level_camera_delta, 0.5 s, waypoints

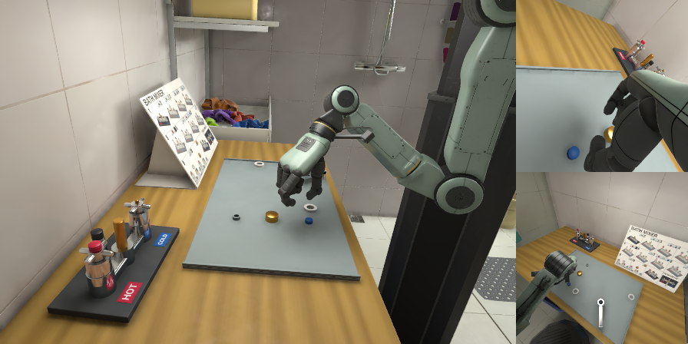R 120 382 676, -1 100 -1, -78 -2 -62, 25, tips 22 26 129, 22 87 130, 8 52 90, -13 49 79. Base. Camera 456, 2 41 91, 100 -5 0

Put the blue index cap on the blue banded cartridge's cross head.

R525523517501498499501t500499501i500500500m500500499r500500499 B500500500
